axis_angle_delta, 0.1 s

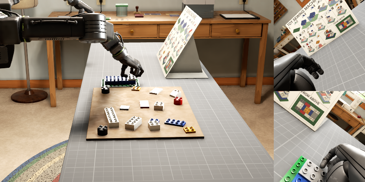R 601 16 27, 2 15 -99, 97 -24 -2, 19, tips 15 16 91, 14 59 90, 5 38 53, -9 36 47, -19 35 43. L 484 340 202, 0 0 -100, -100 1 0, 44, tips 13 -11 104, 20 -67 105, 5 -67 105, -9 -34 55, -18 -32 50. Base. Camera 75 -1644 565, 30 90 -32, 95 -31 0

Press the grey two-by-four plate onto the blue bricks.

right position: 0.0 0.0 1.1; rotation: 0.04 -1.00 0.06 0.1; gripper: 2.0; thumb: 0.0 0.0 0.0; index: 0.0 0.3 0.1; middle: 0.0 0.0 0.4; ring: 0.0 -0.1 0.3; little: 0.1 -0.1 0.2
left position: -0.1 0.0 0.0; rotation: 0.85 -0.51 -0.13 0.1; gripper: 4.4; thumb: 0.0 0.0 0.0; index: 0.0 0.0 0.0; middle: 0.0 0.0 0.0; ring: 0.0 0.0 0.0; little: 0.0 0.0 -0.1
base: 0.0 0.0 0.0
